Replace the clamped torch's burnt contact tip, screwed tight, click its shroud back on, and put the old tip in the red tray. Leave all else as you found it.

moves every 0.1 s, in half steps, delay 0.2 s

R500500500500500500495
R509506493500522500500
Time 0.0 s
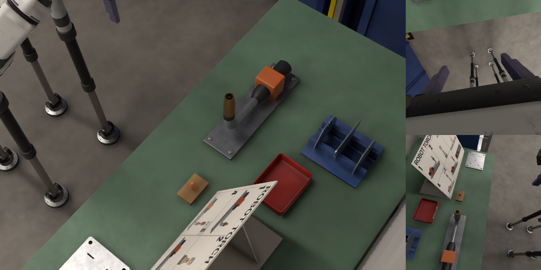C560 R456727463500600499445500416110e390713417

R525514483500558500490
R533518477500582500500
R536520474500588500492e488476514
R534522473500586500500e501490507
R536522474500586500495e513504497
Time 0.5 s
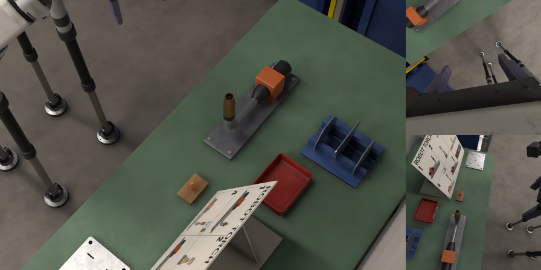C560 R461730459499600499414499449095e388708419

R536520474499586498500e516508495
R536520474499586498495e518508496
R534520475499588498500e521516494
R534520475502588499495e521514494
R536522474502586499500e517504499
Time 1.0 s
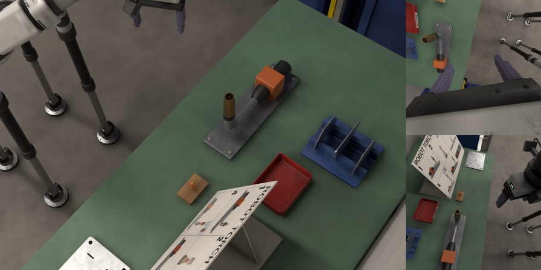C560 R471736452500600499404500528085e391708420

R536520474500586500495e523510497
R534520475500586500500e522508498
R536522474499586498495e523514497
R536522474499588498500e521506501
R534522475500588500495e523508500
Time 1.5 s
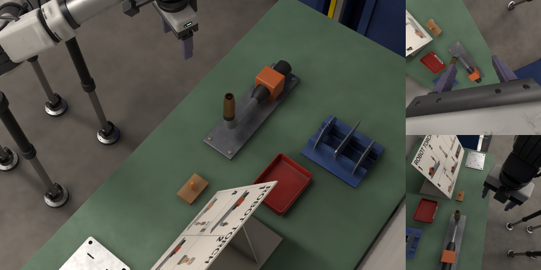C560 R481742445500600500456500590070e397711419

R533520477500586500500e524510499
R533522477500586500495e524508501
R533522477500588500500e521502504
R533522477500588500496e523512500
R530524476500586500500e524518499
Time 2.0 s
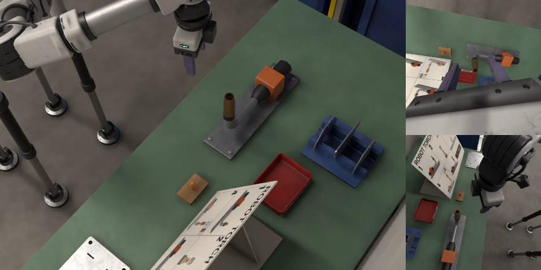C560 R490748439500600500536500593060e404714419

R531526478500586500496e520508502
R529524479500586500500e518498506
R528524480500586500500e520514499
R522530483498588501500e518520496
R518536488498586501500e510508500
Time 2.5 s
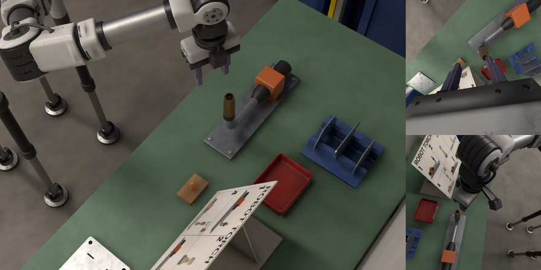C560 R498754433500600500593500537052e410716419

R512526493500564500500e504500502
R505510496499528498497
R502500499499506498497
R500500500500500500497
R500500500500500500497
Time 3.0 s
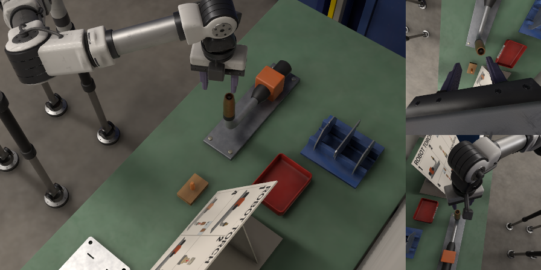C560 R502760430500600500599500484052e413718419

hold
hold
R511512501
R524526504
R527540504
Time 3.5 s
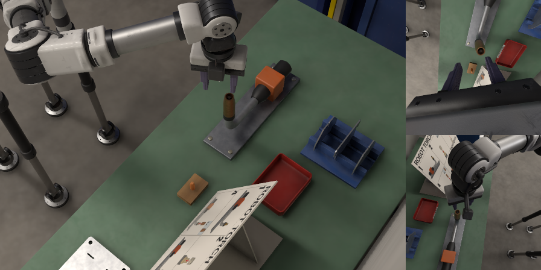C560 R502760430500600499599500483049e412718419

R521550504
R511558501
R504564502
R500564500
R500558500
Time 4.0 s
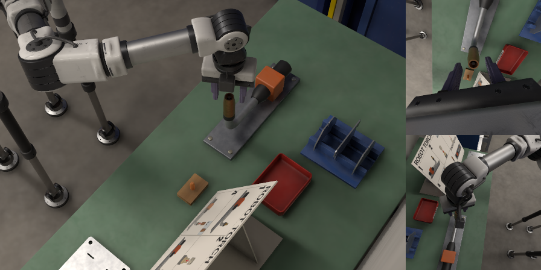C560 R507773431500600499599500484049e417723419

R500536500
hold
hold
R498498501500500500460
R500500500500500500460
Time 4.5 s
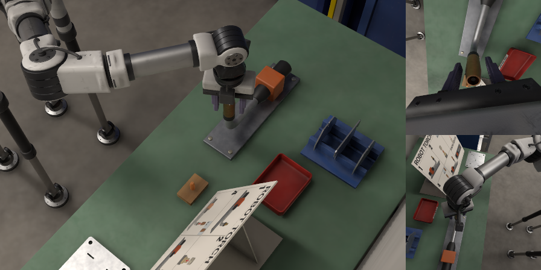C560 R508783431500600499599500484049e417728417

R500500500500500500460
R500500500500500500460
R500500500500500500467
hold
hold
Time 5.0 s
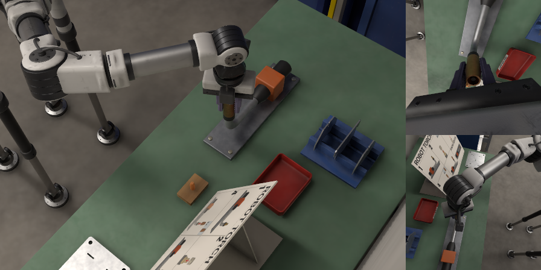C560 R508783431500600499599500484028e417728417

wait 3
R500486500
R500470500
R500450500
R500448500
R500438500
R494434499500502500500
R465464495500512500500
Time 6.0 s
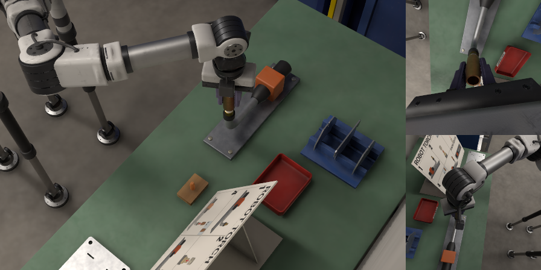C560 R507775431500600499599500483027e417724418

R433508489501522502500e436512471
R418540486503526500500e422540457
R418558486503524500500e419538462
R422568488501522502500e422530473
R427576489500522500500
